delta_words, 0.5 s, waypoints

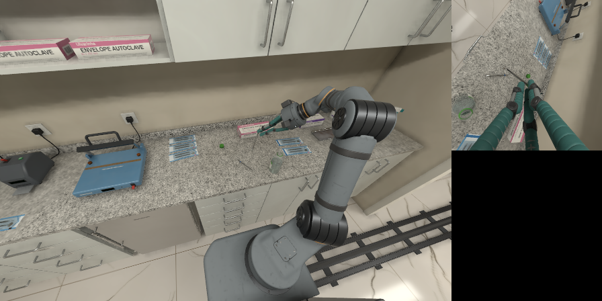R 177 476 587, -64 72 27, -77 -62 -17, 10. Camera 791, 0 72 69, 100 0 0

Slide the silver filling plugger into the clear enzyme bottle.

R right 113 down 4 near 7 tipaway 19 ccw 12 tipright 9 close 3
